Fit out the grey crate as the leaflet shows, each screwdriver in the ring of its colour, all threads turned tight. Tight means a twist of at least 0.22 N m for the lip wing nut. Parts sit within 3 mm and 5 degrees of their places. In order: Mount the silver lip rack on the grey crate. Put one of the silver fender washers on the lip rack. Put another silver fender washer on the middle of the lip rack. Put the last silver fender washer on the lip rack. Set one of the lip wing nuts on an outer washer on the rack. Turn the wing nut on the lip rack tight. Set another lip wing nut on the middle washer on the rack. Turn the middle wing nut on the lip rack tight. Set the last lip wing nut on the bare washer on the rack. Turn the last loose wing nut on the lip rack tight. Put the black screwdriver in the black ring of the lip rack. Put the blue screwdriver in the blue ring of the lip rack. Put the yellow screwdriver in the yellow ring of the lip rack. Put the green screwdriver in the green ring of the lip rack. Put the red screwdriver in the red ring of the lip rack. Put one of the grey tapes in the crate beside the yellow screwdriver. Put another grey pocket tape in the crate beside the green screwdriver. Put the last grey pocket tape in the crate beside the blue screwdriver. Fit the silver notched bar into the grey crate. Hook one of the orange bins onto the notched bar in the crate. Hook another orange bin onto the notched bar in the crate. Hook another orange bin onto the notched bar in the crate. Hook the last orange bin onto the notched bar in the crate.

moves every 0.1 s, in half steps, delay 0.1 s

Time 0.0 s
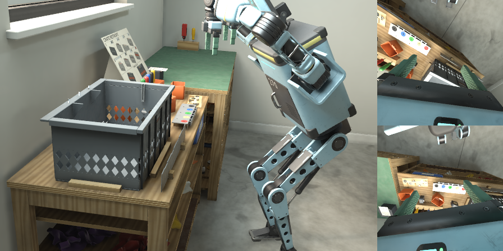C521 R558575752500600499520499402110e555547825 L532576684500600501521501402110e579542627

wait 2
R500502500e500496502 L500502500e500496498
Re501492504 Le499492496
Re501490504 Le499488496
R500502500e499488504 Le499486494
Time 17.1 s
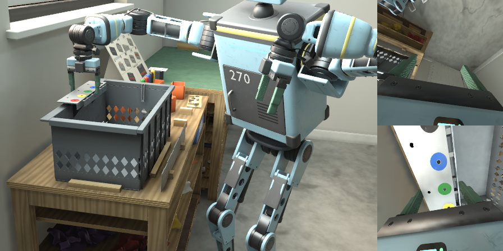C521 R411609623501600499599499485088e454549688 L561580514479598498510500401110e645537493

hold
R502500500
hold
R502500502500500498500
hold
R501500504
R498500502
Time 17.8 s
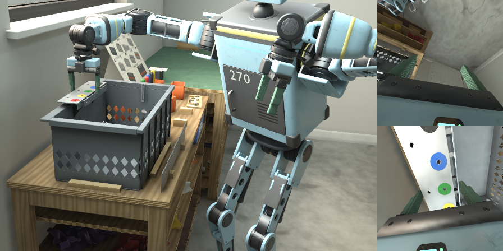C521 R411609623501600499599499485088e454549688 L561580514479598498510500401110e645537493

hold
R496500499
hold
R498500496
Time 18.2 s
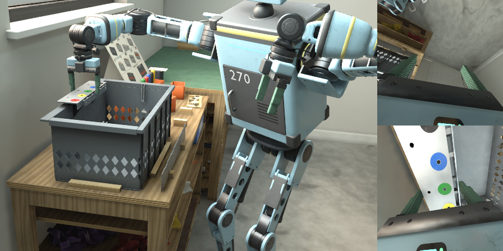C521 R411609623501600499599498485088e454549688 L561580514479598498510500401110e645537493

R499500496
R500500498
R500500502
hold
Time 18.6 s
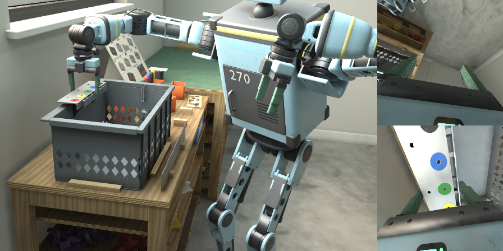C521 R411609623501600499599499485088e454549688 L561580514479598498510500401110e645537493

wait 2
R500502500
R500508500
R500512500
R500498500
hold
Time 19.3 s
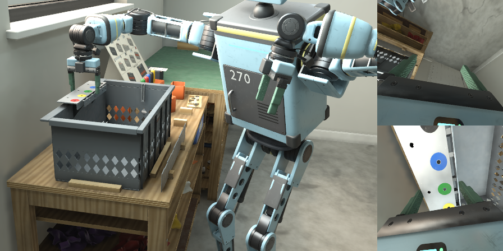C521 R411609623500600499599500485088e454549688 L561580514479598498510500401110e645537493

hold
hold
hold
hold
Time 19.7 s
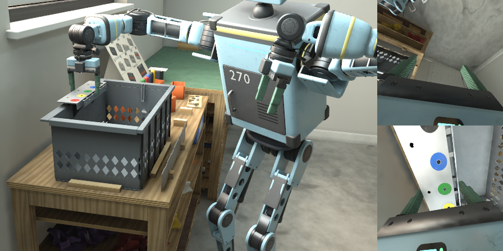C521 R411609623501600499599499485088e454549688 L561580514479598498510500401110e645537493

hold
R500500500
hold
R500500498
hold
R502500498
hold
R504500501
R504500503
R501500504
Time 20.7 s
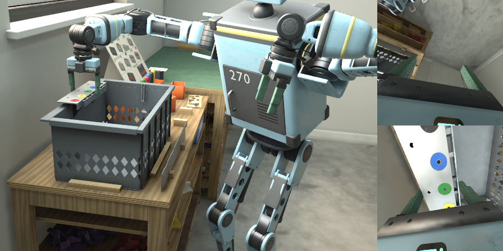C521 R412609623501600499599499485088e454549688 L561580514479598498510500401110e645537493

R499500504
R495500505
R492500503
R492502501
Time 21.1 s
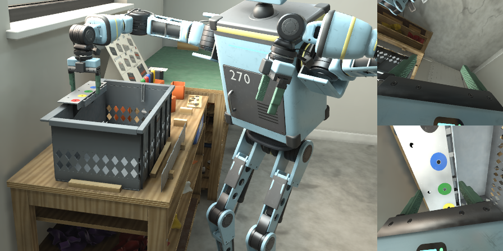C521 R411609623501600499599499485088e454549688 L561580514479598498510500401110e645537493

R496502497
R497500494
R499500494
R501500496
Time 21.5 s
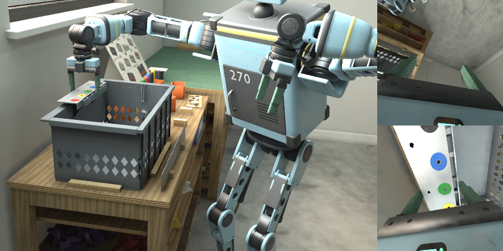C521 R411609623501600499599498485088e454549688 L561580514479598498510500401110e645537493

R504500499
R504500503
R505500505
R501498506
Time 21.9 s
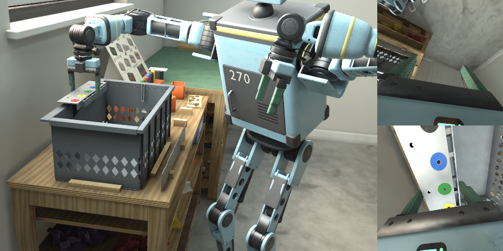C521 R412609623501600499599499485088e454550688 L561580514479598498510500401110e645537493

R497498506
R495500505
R493502505
R494502503
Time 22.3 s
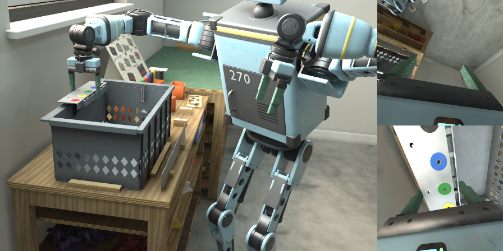C521 R412609623502600499599498485088e454550688 L561580514479598498510500401110e645537493

R496502501
hold
hold
hold
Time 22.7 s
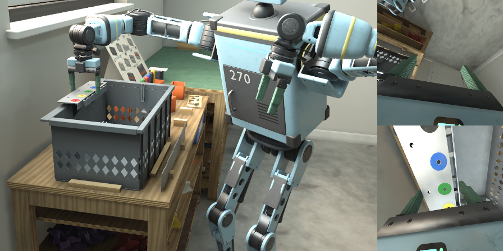C521 R412609623501600499599498484088e454550688 L561580514479598498510500401110e645537493

R496504501
R496508501
R496512501
R498500500
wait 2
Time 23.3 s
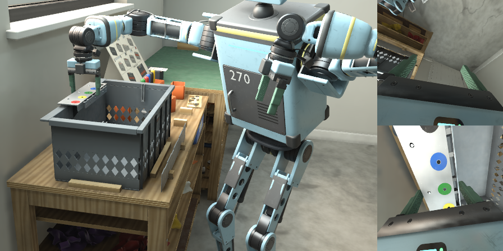C521 R412610623502600499599498485088e454550688 L561580514479598498510500401110e645537493

hold
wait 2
R496496501
hold
R496498499
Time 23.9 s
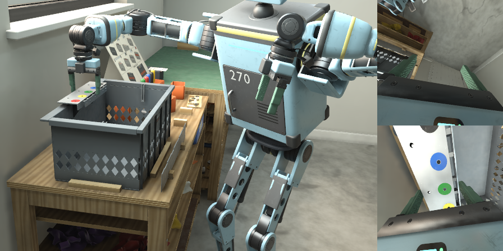C521 R412610623502600499599498485088e454550688 L561580514479598498510500401110e645537493

R496500499
R496502499
R498504498
R500502498
R502498502
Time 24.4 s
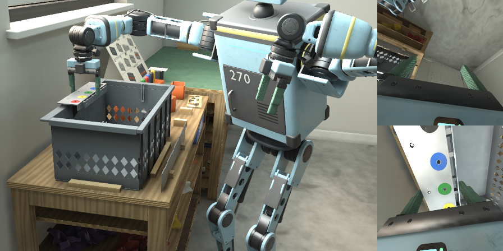C521 R411610623501600499599499485088e454550688 L561580514479598498510500401110e645537493

R502498504
R501498506
R499500506
R495502505
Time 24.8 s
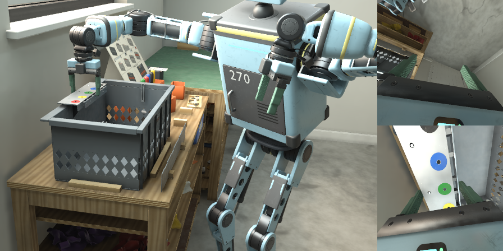C521 R412610623501600499599499485088e454550689 L561580514479598498510500401110e645537493

R493502505
R492502501
R492502497
R495502495
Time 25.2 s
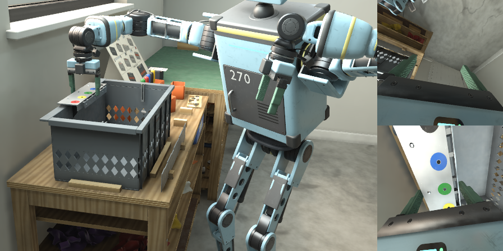C521 R411611623502600499599498485088e453550688 L561580514479598498510500401110e645537493

R499500494
R502500498
R506500499
R506498501
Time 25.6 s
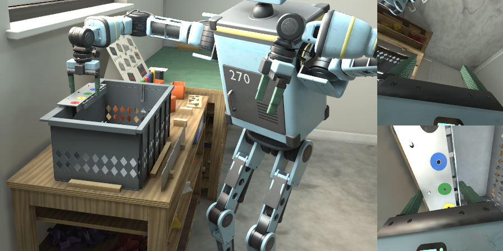C521 R411611623501600499599499485088e453551688 L561580514479598498510500401110e645537493

R504498503
R503500506
R499500506
R497502504
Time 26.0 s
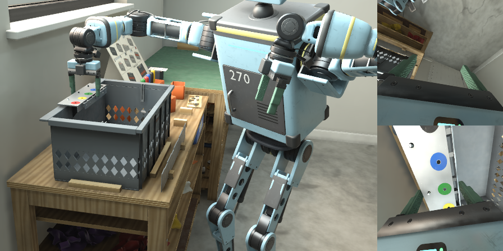C521 R411612623501600498599499485088e454551689 L561580514479598498510500401110e645537493

R494502503
R498502500
R500500500
R502500500
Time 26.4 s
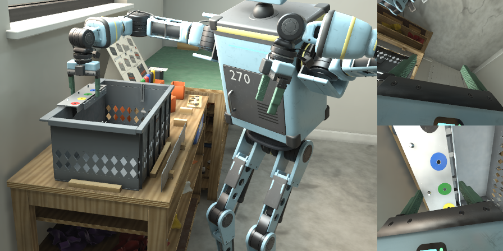C521 R411612623501600499599499485088e454551688 L561580514479598498510500401110e645537493

hold
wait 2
R500500498
R500502498
R500506498
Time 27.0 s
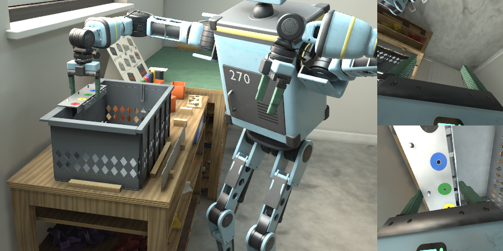C521 R411613623501600499599499485088e453551688 L561580514479598498510500401110e645537493

R500506498
R500498500500500500500
hold
hold
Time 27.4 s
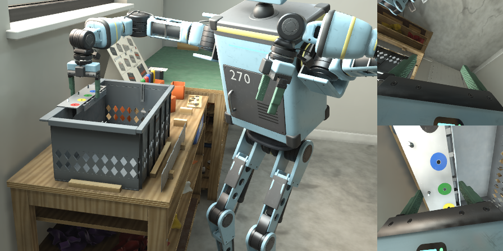C521 R411613623501600499599499485088e453551688 L561580514479598498510500401110e645537493

hold
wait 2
R502498500500500500516
R502500502
hold
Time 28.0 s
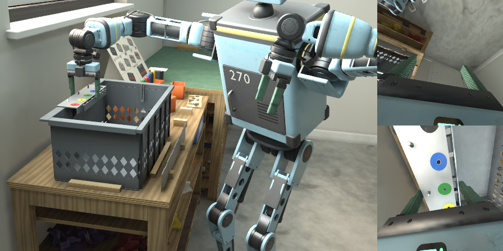C521 R411613623501600499599499485096e454551688 L561580514479598498510500401110e645537493

hold
hold
R500486498
R500462498
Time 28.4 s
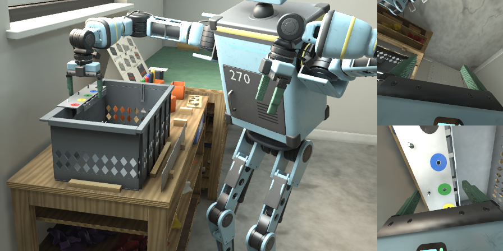C521 R411612623501600499599499485104e454551688 L561580514479598498510500401110e645537493

R510450513
R525456539
R525470541
R513486523e509514523
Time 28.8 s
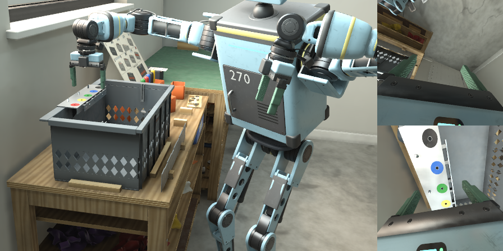C521 R415603629500600499599499485104e456550695 L561580514479598498510500401110e645537493

Re501520504
Re498522498
Re498520496
Re498522496
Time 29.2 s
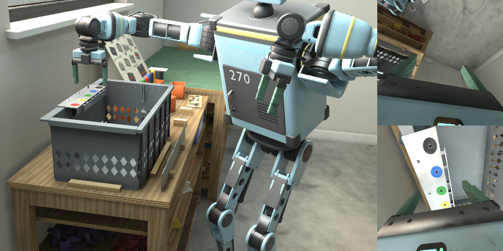C521 R415603629501600499599499485104e456555695 L561580514479598498510500401110e645537493

R500498500e498520496
Re498520496
Re497522494
hold
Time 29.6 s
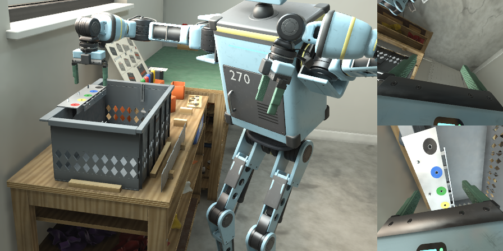C521 R415603629501600499599499485104e456559695 L561580514479598498510500401110e645537493

Re499520496
Re499526496
R500500500e499526494
Re499524494
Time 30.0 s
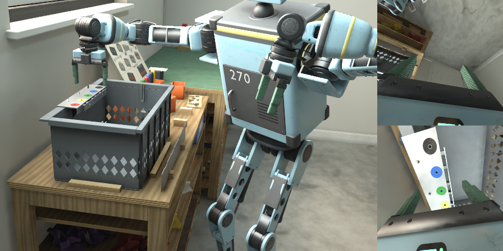C521 R415603629501600499599499485104e456564694 L561580514479598498510500401110e645537493

Re499524492
Re499528490
R503498508500500500460e502524498
R530496545500498500460
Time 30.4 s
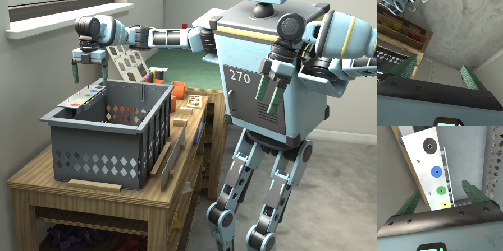C521 R416603630502600499599498485095e456569693 L561580514479598498510500401110e645537493

R558492587500500500460
R573492610500500500460
R575498611500500500469
R575504609
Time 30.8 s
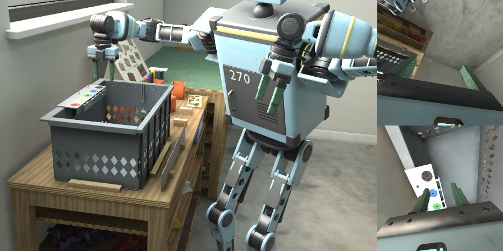C521 R429602651500600499599500485038e470556716 L561580514479598498510500401110e645537493

R574508607500502498500e610394585
R575508609500508498500e616408568
R575508611500514498500e622420555
R575510611500524498500e624432543
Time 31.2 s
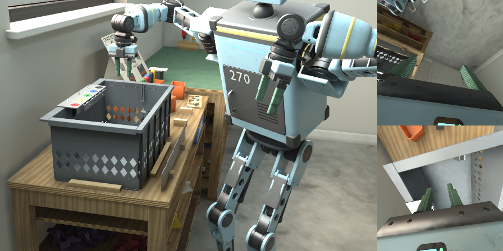C521 R445604674500600499598499480036e495535732 L561580514479598498510500401110e645537493

R572514608500532498500e623448533
R572518608500538500500e622460523
R570524606500542500500e615470514
R570534604500542500500e604480507
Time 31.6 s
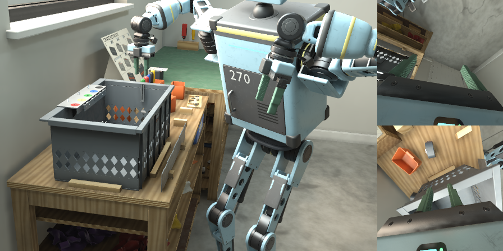C521 R460608697500600499589499454036e521526737 L561580514479598498510500401110e645537493

R565540595502540500500e587488503
R542528563502526500500
R520514530502512498500
R510508515500506498500
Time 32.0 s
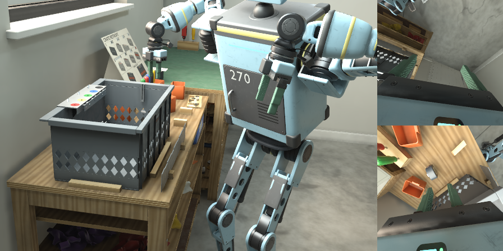C521 R470614712500600499578499437036e534524737 L561580514479598498510500401110e645537493

R507506511500506500500
R507504511
R507506511500504500500
R509506509500504498500e490462483
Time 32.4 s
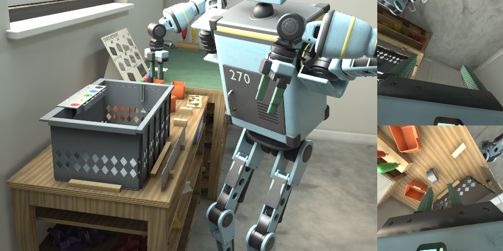C521 R471616714500600499575499434036e536524737 L561580514479598498510500401110e645537493

R511506509498504498500e458412453
R507506511500506500500e435390430
R506504513500506500500e424402423
R507504509498504500500e426424425
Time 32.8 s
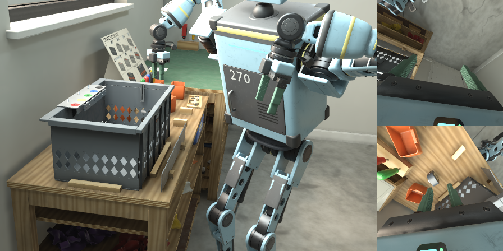C521 R473617716502600498573498431036e524504724 L561580514479598498510500401110e645537493

R508504513500504500500e428442429
R507504519504506501500e440462441
R507504519502506502500e470484472
R508506515500506502500e496498497
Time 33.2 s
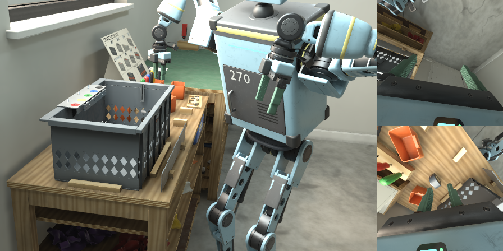C521 R475618720501600499570499428036e512496713 L561580514479598498510500401110e645537493

R517512524500510500500
R537528556500524500500
R557544585500536500500
R567550598500540500500
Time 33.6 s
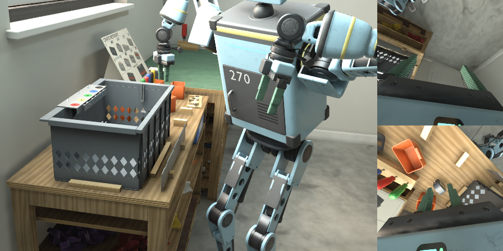C521 R482624731500600499557499418036e516500719 L561580514479598498510500401110e645537493

R569552600502542500500e530546549
R569550600502542500500e532550546
R567550598502542500500
R567550598500540500500
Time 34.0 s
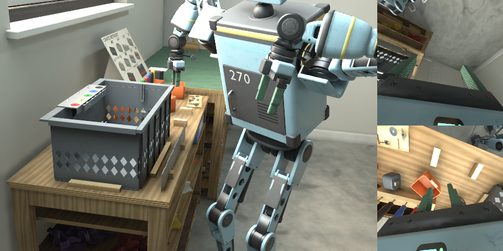C521 R497635753500600499529499404036e524511730 L561580514479598498510500401110e645537493

R569552600500542500500
R570552602502542498500
R567550600502542498500e535574534
R567550598502540500500e532580530
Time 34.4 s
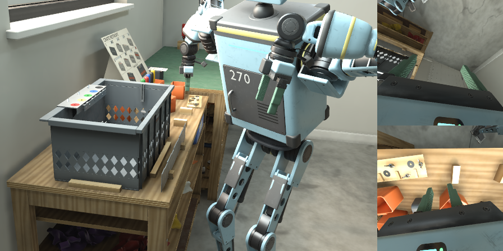C521 R511647774500600499498499400036e535527738 L561580514479598498510500401110e645537493

R565552595502538500500e540588525
R555552586502536498500e551596518
R545548567502528498500e546594512
R529542541502518500500e531572506
